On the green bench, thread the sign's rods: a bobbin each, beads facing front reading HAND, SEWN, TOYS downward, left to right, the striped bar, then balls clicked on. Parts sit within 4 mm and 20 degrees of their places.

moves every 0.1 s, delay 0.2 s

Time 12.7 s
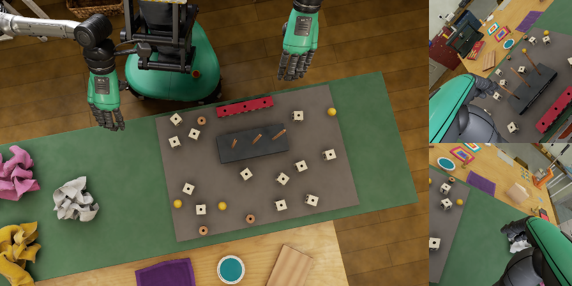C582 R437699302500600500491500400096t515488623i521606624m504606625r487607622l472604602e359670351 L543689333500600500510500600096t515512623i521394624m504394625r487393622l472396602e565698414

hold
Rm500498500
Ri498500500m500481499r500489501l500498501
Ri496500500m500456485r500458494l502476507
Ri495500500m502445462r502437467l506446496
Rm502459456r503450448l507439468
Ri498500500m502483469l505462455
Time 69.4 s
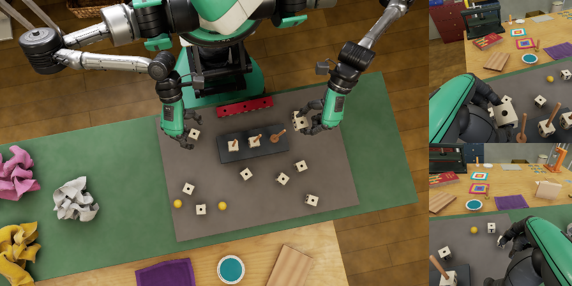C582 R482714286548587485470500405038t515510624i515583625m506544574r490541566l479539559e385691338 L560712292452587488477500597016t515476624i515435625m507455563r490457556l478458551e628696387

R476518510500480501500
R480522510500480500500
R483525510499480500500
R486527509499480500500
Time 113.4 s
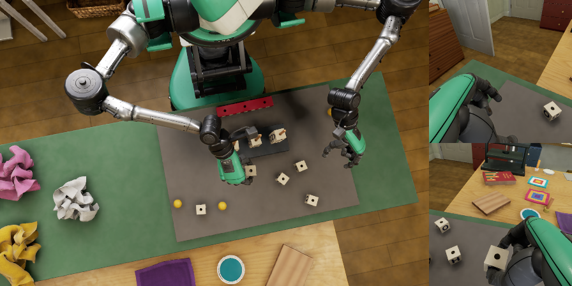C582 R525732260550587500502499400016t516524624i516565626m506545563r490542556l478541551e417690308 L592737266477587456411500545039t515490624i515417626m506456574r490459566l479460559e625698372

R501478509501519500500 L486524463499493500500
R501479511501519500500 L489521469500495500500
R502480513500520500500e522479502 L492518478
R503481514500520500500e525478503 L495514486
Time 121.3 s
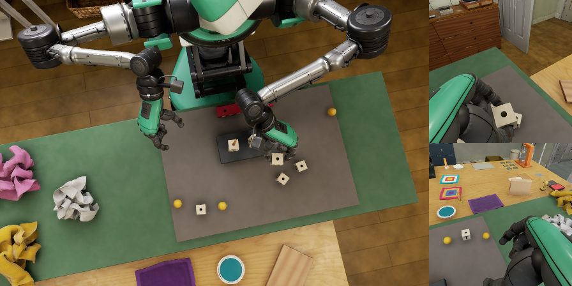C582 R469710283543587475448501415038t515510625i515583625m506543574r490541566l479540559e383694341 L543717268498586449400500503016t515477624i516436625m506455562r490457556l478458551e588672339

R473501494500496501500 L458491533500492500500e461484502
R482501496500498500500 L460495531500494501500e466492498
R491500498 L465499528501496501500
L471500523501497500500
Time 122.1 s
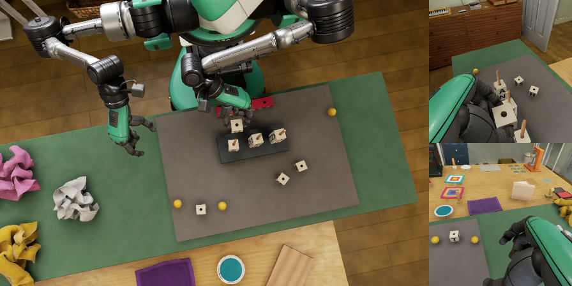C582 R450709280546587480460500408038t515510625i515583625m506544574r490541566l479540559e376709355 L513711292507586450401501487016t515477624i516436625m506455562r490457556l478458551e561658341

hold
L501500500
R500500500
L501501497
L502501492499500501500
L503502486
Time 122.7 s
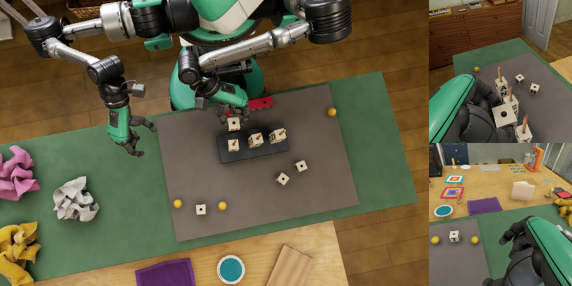C582 R450709279546587480460500408038t515510625i515583625m506544574r490541566l479540559e376709355 L512712293507586450401500487016t515477624i516436625m506455562r490457556l478458551e560658341

L505502480498500501500
L505502479498500500500
L504502482498500500500
L502503488t502487497i501512497
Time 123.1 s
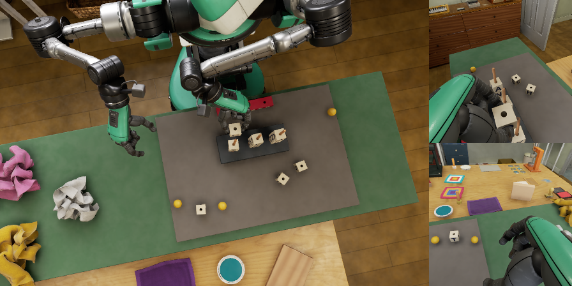C582 R450709279546587480460500408038t515510625i515583625m506544574r490541566l479540559e376709355 L513712289506586449401499487016t515477624i516436625m506455562r490457556l478458551e560659340

L501504495
L500505499
L500505501
L500506501
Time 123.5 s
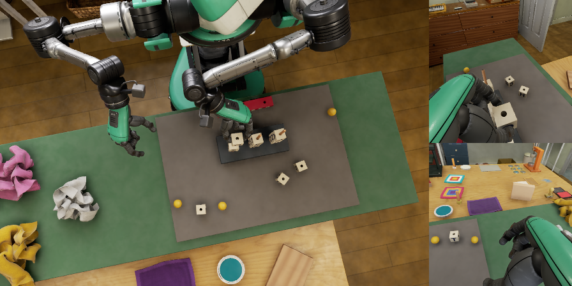C582 R450709279546587480460500408038t515510625i515583625m506544574r490541566l479540559e376709355 L514714282506585448401499487016t516476624i515435626m506455562r490457556l478458551e560661338

L500507501
L500509500
L500511500
L500516500
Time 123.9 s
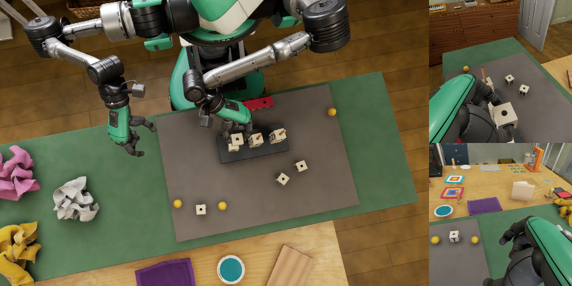C582 R450709279546587480460500408038t515510625i515583625m506544574r490541566l479540559e376709355 L514716282506585447401499487016t516476624i515435626m506455562r490457556l478458551e560661338

L500522500
L501526499
L501526499t500488498
L501525500
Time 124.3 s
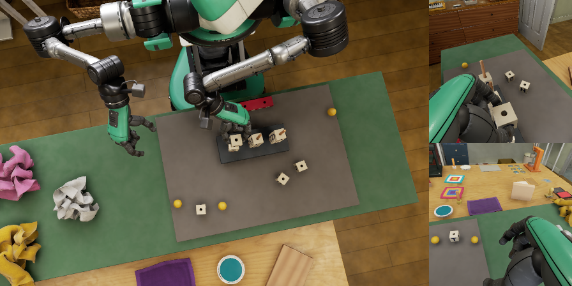C582 R450709280546587480460500408038t515510625i515583625m506544574r490541566l479540559e376709355 L514721282506585447401499487016t516476624i515435626m506455562r490457556l478458551e560664336

L500522500
L500518499
L500514500
L500511500
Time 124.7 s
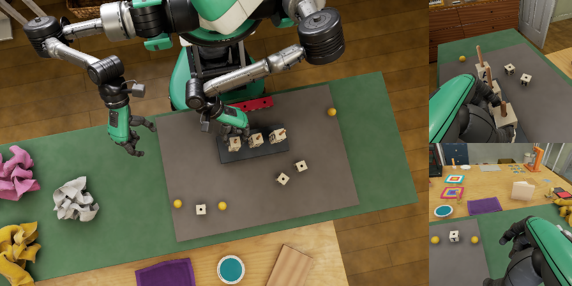C582 R450709279546587480460500408038t515510625i515583625m506544574r490541566l479540559e376709355 L514733282506585447401499487016t515477624i515436626m506455562r490457556l478458551e559667333

L500508500
L500504500
L500502500
hold
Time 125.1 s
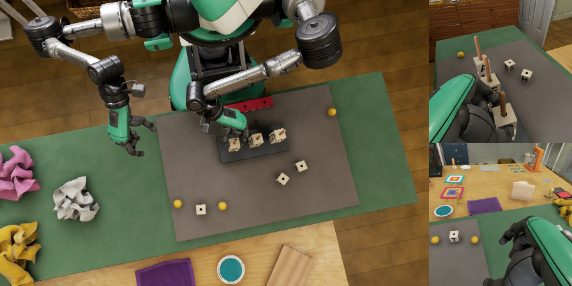C582 R450709279546587480460500408038t515510625i515583625m506544574r490541566l479540559e376709355 L514737282506585447401499487016t515477624i515436626m506455562r490457556l478458551e558669332

L500502499
hold
Lt500491498i501509498
L500502500t500497499i500503499
Lt500501500i500499500
L500502500t500501500i500499500
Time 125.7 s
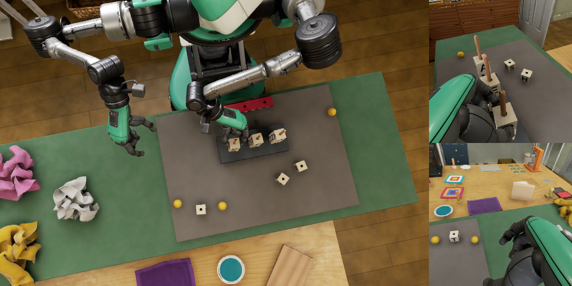C582 R450709280546587480460500408038t515510625i515583625m506544574r490541566l479540559e376709355 L514738282506585447401499487017t515477624i515435626m506455562r490457556l478458551e558669332

Lt500502500i500498500
L500500500t500502500i500498500
Lt500505500i500493500m500500502r500501502l500501501
Lt500509500i500488500m500501506r500503503l501503503
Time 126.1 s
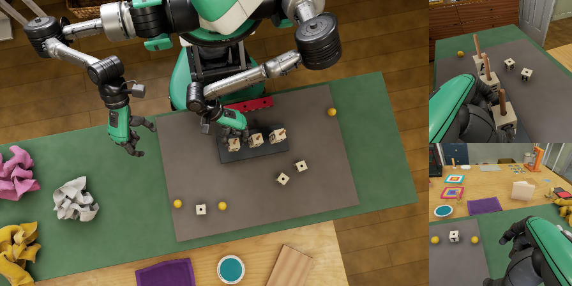C582 R450710279546587480460500408038t515510625i515583625m506544574r490541566l479540559e376709355 L514738282506585447401499487019t515479624i515434626m506455562r490457556l478458551e558670331

L500499501t500512500i500485500m500501508r500502506l500501504
L500496505t500507500m500501507l501502504
L499491509t500502500m500500506r500500503l501501505
L498484513r500500502
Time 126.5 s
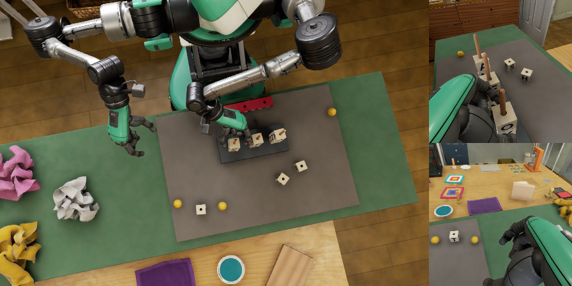C582 R450709279546587480460500408038t515510625i515583625m506544574r490541566l479540559e376709355 L514738282506585447401499487036t515489624i515419626m506456569r490460560l478460554e558670331

L498477512r500500502
L498470502501498500500m500500501r500500502l500500502e500487510
L500466489502496501500r500500502
L502464473504493501500r500500502e495502499
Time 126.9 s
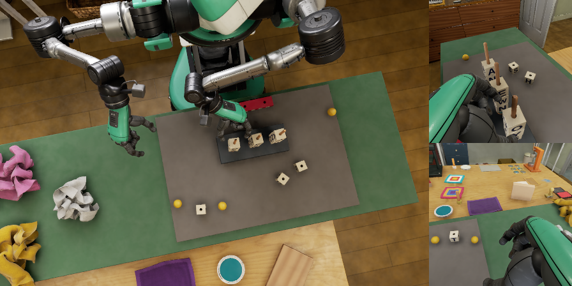C582 R450709279546587480460500408038t515510625i515583625m506544574r490541566l479540559e376709355 L513731286506585447401499487038t515490624i515416626m506456574r490460564l479461558e559667334

L506465462506490501500e492515489
L514475458508488501500e488516488
L522487458508487502500e485511492
L531500460507487502500e488512492
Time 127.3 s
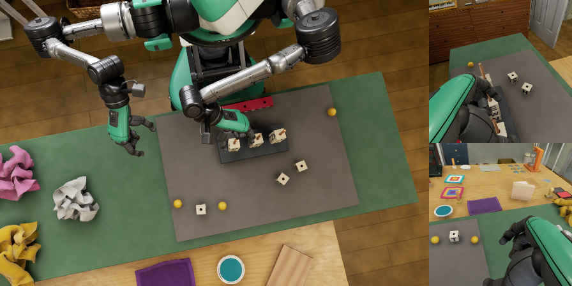C582 R450709279546587480460500408038t515510625i515583625m506544574r490541566l479540559e376709355 L515717275510588454403499476038t515490624i515416626m506456574r490460566l479461559e557667333

L538511462507486503500e491518489
L542523467508485503500e496524488
L543532474508485504500e498526486
L541539484507485504500
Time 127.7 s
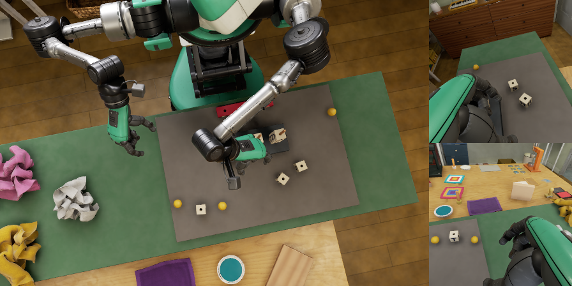C582 R450709280546587480460500408038t515510625i515583625m506544574r490541566l479540559e376709355 L526717262514593466408499460038t515490624i515416626m506456574r490460566l479461559e552673330

L538543492507485504500
L535545498506486504500
L532545501506488505500
L526540502504492504500e521524493
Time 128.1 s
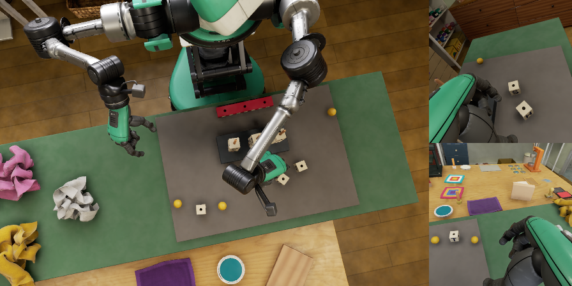C582 R450709279546587480460500408038t515510625i515583625m506544574r490541566l479540559e376709355 L544734255514597481421500439038t515490624i515416626m506456574r490460566l479461559e554684324

L520534502502495502500
L513526501
L507518501500499500500
L503509500
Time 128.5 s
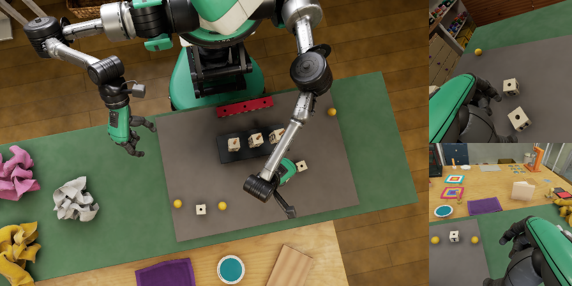C582 R450709279546587480460500408038t515510625i515583625m506544574r490541566l479540559e376709355 L553749256511598487427499431038t515490624i515416626m506456574r490460566l479461559e561693321

hold
hold
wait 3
L500499501
hold
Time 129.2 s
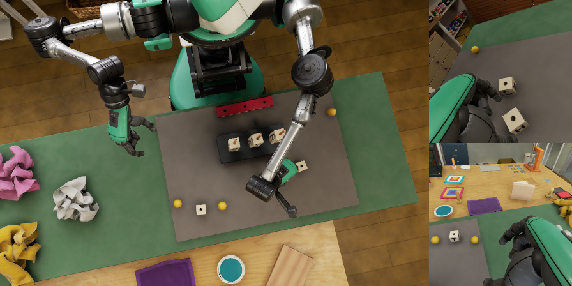C582 R450709279546587480460500408038t515510625i515583625m506544574r490541566l479540559e376709355 L555754256512598487428499431038t515490624i515416626m506456574r490460566l479461559e563695321

hold
hold
L500504500t500495500i500503500
L501509499
L502515498i500503500
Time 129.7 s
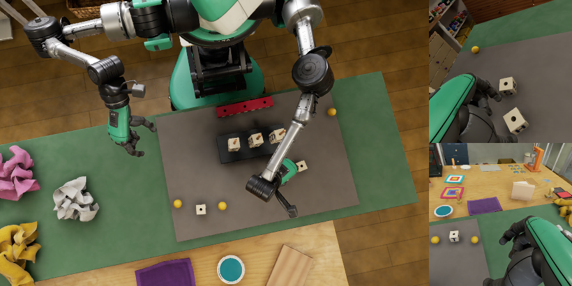C582 R450709279546587480460500408038t515510625i515583625m506544574r490541566l479540559e376709355 L555754256512598487428499431038t515490624i515416626m506456574r490460566l479461559e563695321

L502517498500501499500t500496500i500504500
L502517498i500505500
L501515498t500497500i500506500
L501511499t500496500i500506500
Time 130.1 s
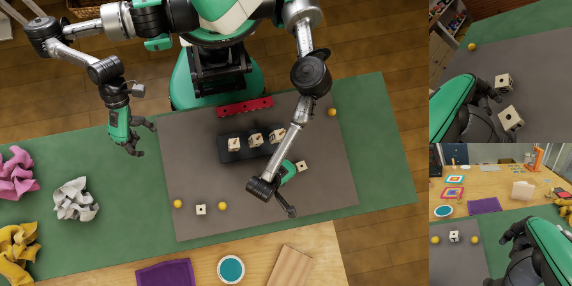C582 R450709279546587480460500408038t515510625i515583625m506544574r490541566l479540559e376709355 L556759255512598487428500431031t515485624i515420626m506456574r490460566l479461559e562698320

L501506499t500496500i500507500
L501502500t500496500i500507500
Lt500496500i500507500
Lt500496500i500507500
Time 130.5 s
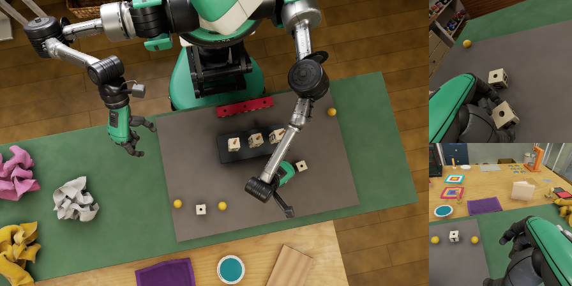C582 R450709279546587480460500408038t515510625i515583625m506544574r490541566l479540559e376709355 L556763255512598487427500431023t515480624i515428626m506456574r490460566l479461559e562701320

Lt500495500i501508500
Lt500497500i500505499
Lt500493498i501508497m500500499r500500499l500500499
Lt501488497i502512496m500500497r500500497l501500497
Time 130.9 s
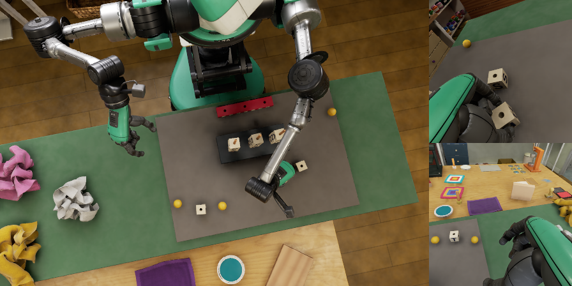C582 R450709279546587480460500408038t515510625i515583625m506544574r490541566l479540559e376709355 L556764255512598487427500431017t515477625i515434627m506456574r490460566l479461559e562701320

Lt501487497
Lt501486497i501512497m500500497r500500497l501499497
R501501498 L500496501m500500497r500500497l501499497
R504505493 L501488501m500500497
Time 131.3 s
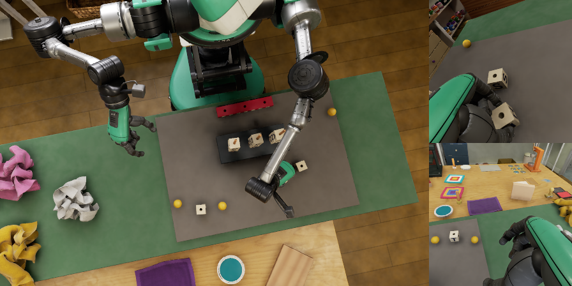C582 R450709279546587480460500408038t515510625i515583625m506544574r490541566l479540559e376709355 L556764255512598487427500431016t515477624i516435626m506456572r490460564l479461558e562701320

R508511486500499500500 L505478505500501500500t502487497m500500497r500500497l500500498
R511517479500497500500 L510468510500502500500
R515522472500494500500 L516462517500506500500i502513496m500500497r500499497l500500498
R518527466500491500500 L521458523500512500500
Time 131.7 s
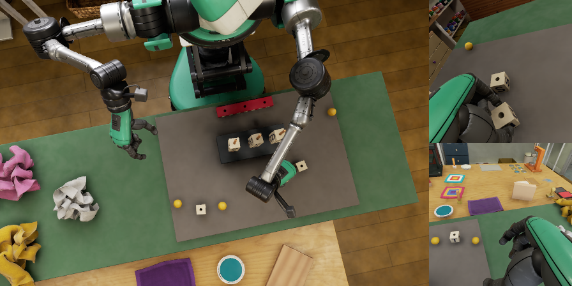C582 R452712277546587480461500408038t515510625i515583625m506544574r490541566l479540559e376708354 L557760255512598487427500432016t515477624i515435626m507456568r490460560l479460554e563698321

R520530463500489500500 L523457529501517500500m500500497l500499498e543455529
R521531461499488500500 L520457533501520500500e538452536
R521531460499487500500 L513458536501520500500t501488498m500499498r500499499l500499499e534458539
R520531460499487500500 L506457538500520500500e531466539
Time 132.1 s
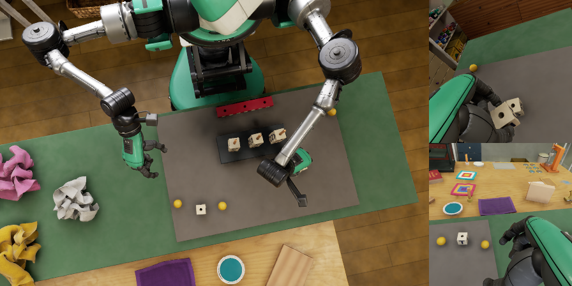C582 R459722264548587487471501404038t515510625i515583625m506544574r490541566l479540559e379705347 L564743264510598485418500443016t515477624i515435626m507456565r490459557l479460552e579683328

R520532460499488500500 L499460539501520500500
R521532460499488499500 L492461539501521500500i502512497r499499499l500499500
R521531460499488499500e522495468 L484465539501520500500
R520530462499489500500 L475469537501520500500
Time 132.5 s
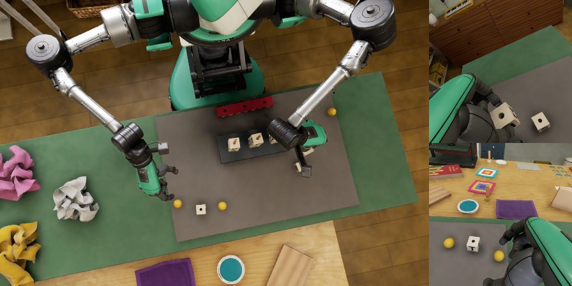C582 R466733250549587495487501401038t515510625i515583625m506544574r490541566l479540559e385701335 L567729277506598482406500465017t515477624i515436625m507455563r490458557l478459551e592668344

R517527467499491500500 L470475533501516500500
R515526474499494500500 L470482526501511499500
R511521481 L473488519501507500500
R508516489 L479493513
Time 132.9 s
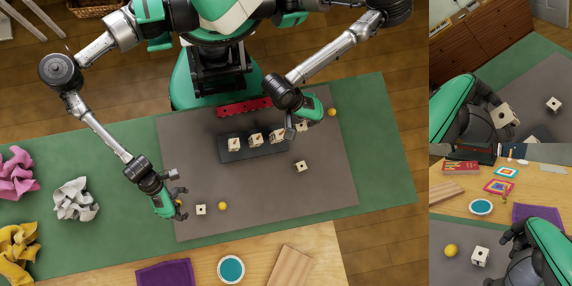C582 R475746235549587503504501400038t515510625i515583625m506544574r490541566l479540559e395700322 L560715292501598482400500493016t515477625i515435626m507455563r490458556l478458551e597662355

R504510495 L487496508
L494498504
hold
hold
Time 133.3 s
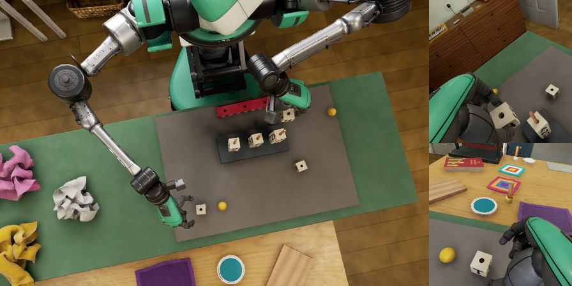C582 R479755229549587504507500400038t515510625i515583625m506544574r490541566l479540559e399702317 L550711299500598482400500501016t515477625i515435626m507455563r490458556l478458551e594660355

hold
hold
R504504501t500501500i500497500 L500500495
R508509501t500504500i500495500 L500501489e495499496
R511514501500499499500 L501503482500499500500e492500493
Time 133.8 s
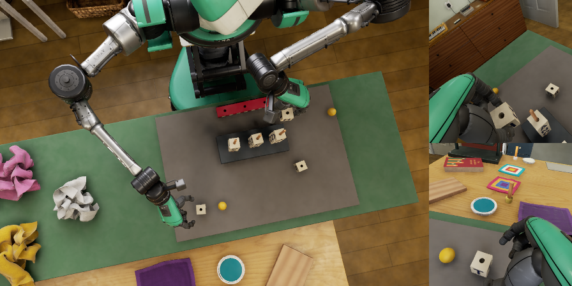C582 R479755228550587504507500400038t515510625i515583625m506544574r490541566l479540559e399702317 L549711299500598483400500501016t515477625i515435626m507455563r490458556l478458551e594659355

R511516500t500504500i500495500 L501502479500499500500
R510517501500500500500t500503500i500495500 L501502480
R509513501t500504500i500495500 L500502485500499500500
R506510501t500504500i500495500 L500503492
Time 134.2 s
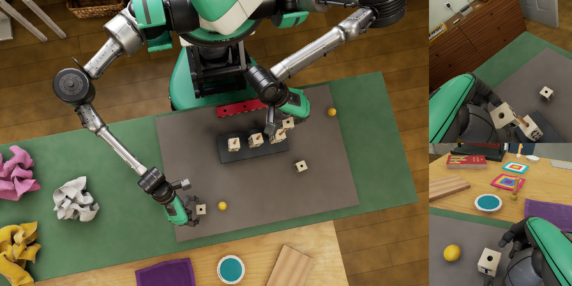C582 R483760229550586504508500400032t515513625i515578625m506544574r490541566l479540559e401704315 L550712293500599483400500500016t515477625i515435626m507455563r490458556l478458551e591660352

R504506501t500504500i500495500 L500504498
R502502501t500505500i500495500 L500505500
Rt500505500i500495500 L500506501
Rt500506500i500495500 L500507501
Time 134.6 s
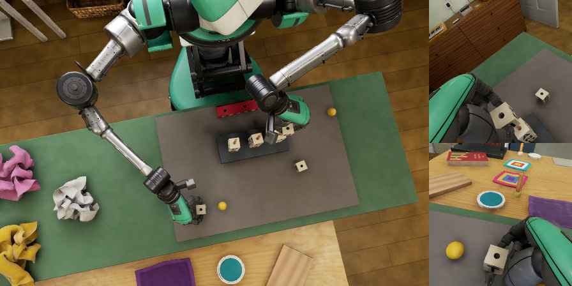C582 R486765229550587504508500400024t515518625i515571626m506544574r490541566l479540559e403705313 L550713289500599483400500499016t515477625i515435626m507455563r490458556l478458551e590661350

Rt500506500i500495500 L500507501
Rt500502500i500497500 L500508500
Rt500505499i500495499 L500510500
R500500500t500509497i501491497m500500497r500500498l500500498 L500513501495500501500
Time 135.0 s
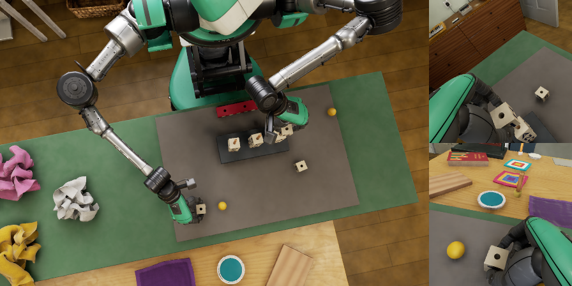C582 R486765229550587504508500400017t515523625i515567626m506544574r490541566l479540559e403705313 L550716289500599483400500499016t515477625i515435626m507455563r490458556l478458551e590662349

Rt501512497i502488496r500500497 L500515502490500501500
Rm500500497l501500497 L500515503487500500500
Rt501513497m500500497r500500497 L500515503488500500500
Ri501489497m500500497r500500497l501501498 L500513502492500500500
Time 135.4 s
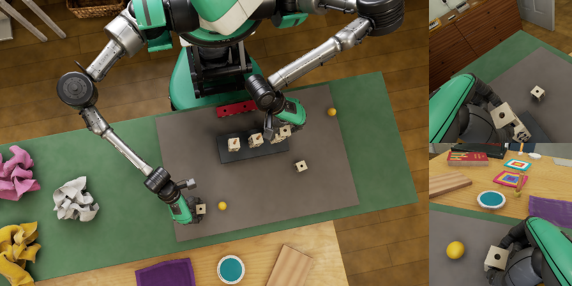C582 R486765229550587504508500400016t515524624i516565625m506544571r490541564l478540557e403705313 L550722289499597475400499499016t515477624i515435626m507455563r490458556l478458551e592663349

Rm500500497l500501498 L500512501
Rm500500497r500500497l500500498 L500510500e499500499
Rm500500497l500500498 L500508500
L500505500
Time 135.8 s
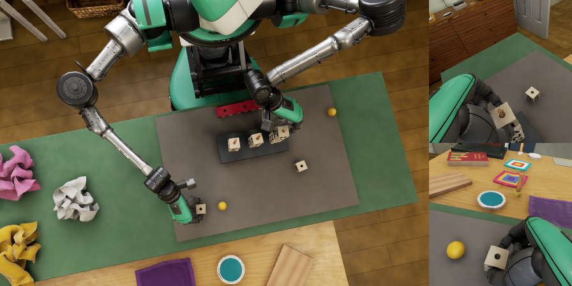C582 R486765229550587504508500400015t515524624i516565625m506544568r490541561l479540555e403705313 L550726289500594465400499499016t515477624i515435626m507455563r490458556l478458551e594664350

Rm500500497r500501498l500501498 L500504501
hold
hold
Rm500501499r499501498l500501499
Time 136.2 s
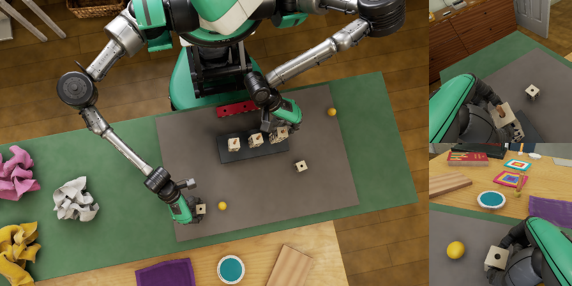C582 R486765229550587504508500400015t515524624i515565625m507544564r490541558l479541552e403705313 L550729289500594465400499499016t515477624i515435626m507455563r490458556l478458551e593664349

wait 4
L501501500
hold
hold
hold
R500492501e500493501 L500501500t500494499i501506499
R501484503 Lt499500500i500501500
R503474508 Lt500501500i500499500
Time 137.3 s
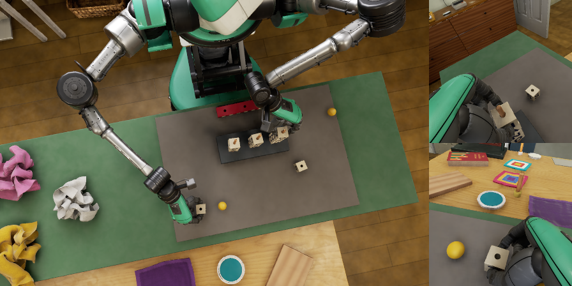C582 R486765229550587504508500400016t515524624i515565625m507545563r490542556l478542551e403705313 L550729289500594465400499499016t516477625i515435626m507455563r490458556l478458551e593664349

R505470515 Lt500502500i500499500
R509464525500499500500 L500500500t500502500i500498500
R511462534500498500500 Lt500502500i500497500
R513462540500497500500 Lt500507500i500490500m500501504r500500503l501502502
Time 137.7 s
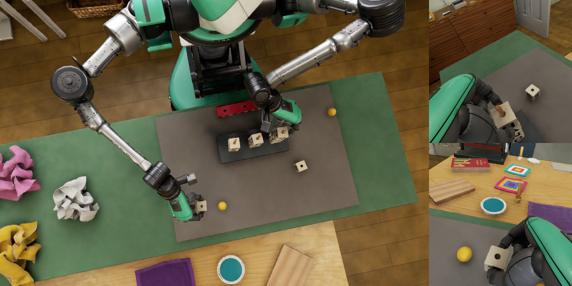C582 R487756232550587504507500400016t515524624i515565625m507545563r490542556l478542551e401701315 L550730289500594466400499499019t515479625i515434626m507455563r490458556l478458551e593664349

R513463541500497500500 L500499501t500512500i500486500m500502507r500501504l500501503
R513463541500497500500 L500497505i500487499m500502507r501503504l501502506
R513463541501497500500e493488512 L501494510t500505499m500500506r500501505l500500504
R514463541501497500500e494486511 L504491519m500499504l500500502
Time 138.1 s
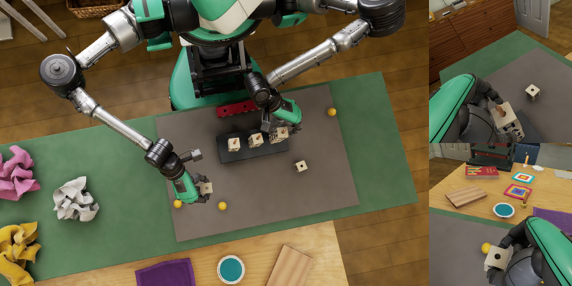C582 R492741247550586504510499401016t515524624i515565625m507545563r490542556l478542551e396697321 L550730289500594466400499499030t515486625i515424626m507456567r490458558l478460553e593664349

R514464541501497500500 L509491525500501500500t500499500r500499503l500500502
R514464540500497500500 L517494524499504500500m500500502r500500502
R513465538500497500500 L524500519499508500500r500500502
R511470533 L528506511499512500500r500500502l501500501
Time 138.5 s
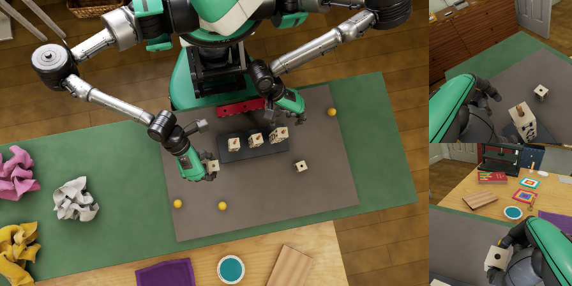C582 R497725265550587506514499401016t515524624i515565625m507545563r490542556l478542551e393692325 L552726297499594465400499500039t515490624i515417625m507456573r490459564l478460558e597663354

R510475527501498500500 L528510505498516500500
R507482520 L527512499498518500500e539536528
R505488514 L525513495497519500500l500501501e538544528
R502494507 L524514491497519500500e533546529
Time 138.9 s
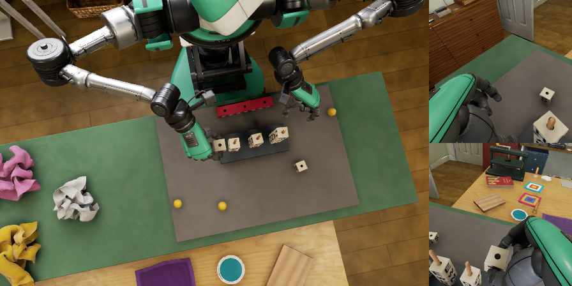C582 R501714277550587507516499401016t515524624i515565625m507545563r490542556l478542551e393688327 L562728301493593464401499516038t515490625i515417625m507457574r490459566l479460559e611670365

L522514489497519500500e527543532
L521514487497519501500e520542532
L519514485497519501500e515539530
R500499500 L518514482497518501500
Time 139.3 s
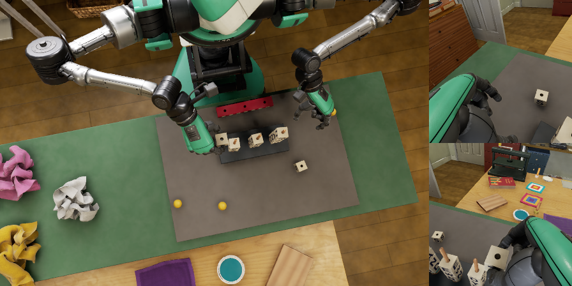C582 R502711280550587508516500401016t515524624i515565625m507545563r490542556l478542551e394687328 L571734298483592464409499541038t515490625i515417625m507457574r490459566l479461560e624687377

L516514481497518501500
L514514479497519502500
L511514477497519502500
L508514475498519502500
